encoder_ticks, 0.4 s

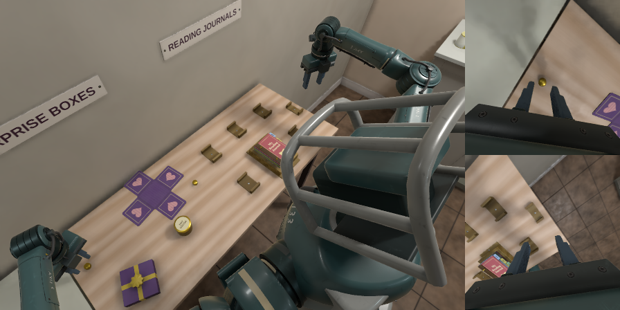R joints 116 64 -107 83 -80 99 -149, 478 -430 178, 0 -2 -100, -24 -97 2, 51. L joints 112 77 -120 82 -84 82 -147, 433 532 49, 1 0 -100, 50 -86 1, 34. Torso joints 299. Base. Camera 33 274 822, 46 -34 -82, -60 -80 -1
3373,2773,834,2987,1133,3176,357,51,3320,2930,685,2983,1089,2976,380,34,299,0,0,2048

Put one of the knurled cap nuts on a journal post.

3373,2773,834,2987,1133,3176,357,51,3303,2931,681,2985,1087,2954,381,31,299,0,0,2048
